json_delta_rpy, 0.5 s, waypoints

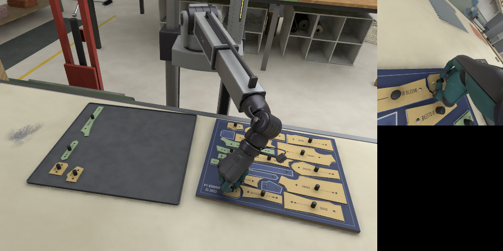R 804 191 19, -1 1 -100, 67 -74 -2, 0, tips 17 34 104, 19 60 104, 7 33 73, -8 29 67, -17 30 58. Base. Camera 1341 106 685, -78 -8 -62, -14 99 4

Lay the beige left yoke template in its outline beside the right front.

{"arm": {"position": {"x": 0.7, "y": -23.1, "z": 20.9}, "rotation": {"roll": -0.1, "pitch": -0.1, "yaw": 3.8}, "grip": 0.08, "thumb": {"thumb_x": -0.2, "thumb_y": -5.4, "thumb_z": 0.0}, "index": {"index_x": -1.0, "index_y": 6.3, "index_z": 1.1}, "middle": {"middle_x": -1.0, "middle_y": 3.1, "middle_z": 11.2}, "ring": {"ring_x": 0.1, "ring_y": 1.0, "ring_z": 4.4}, "little": {"little_x": -0.1, "little_y": 1.0, "little_z": 8.1}}, "base": {"forward": 0.1, "left": 0.0, "turn_left": 0.0}}
